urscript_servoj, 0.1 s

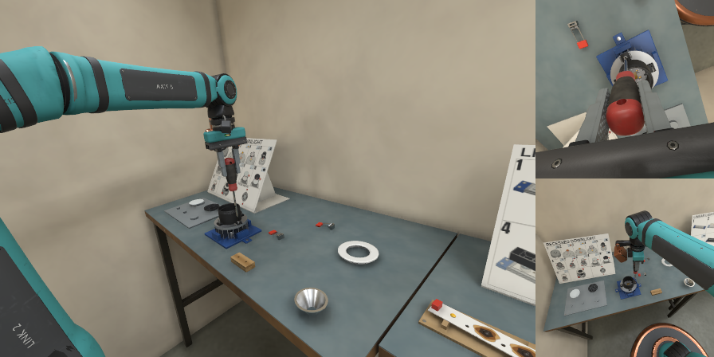R joints -25 -14 106 -1 88 -59, 472 190 226, 1 -1 -100, -100 10 -1, 31. Camera 175 -485 399, 51 81 -28, 83 -55 -11
servoj([-0.4391, -0.2424, 1.8545, -0.0125, 1.5273, -1.0315])
rq_move(183)

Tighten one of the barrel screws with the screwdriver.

servoj([-0.4396, -0.2391, 1.8502, -0.0183, 1.5243, -1.6591])
rq_move(205)
